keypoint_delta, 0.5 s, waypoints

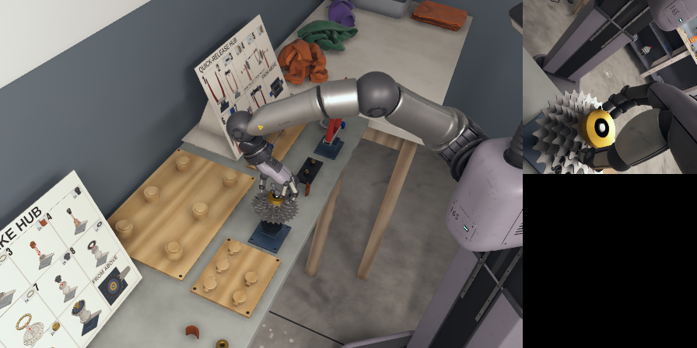R 121 851 908, 0 100 0, 94 0 -33, 50, tips 13 8 105, 20 70 105, 5 70 105, -8 34 55. Base. Camera 1816, 7 66 75, 99 -10 0

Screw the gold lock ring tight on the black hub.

R500500499514500495488500505t499510500i500495500m500495500r500500500 B500500500
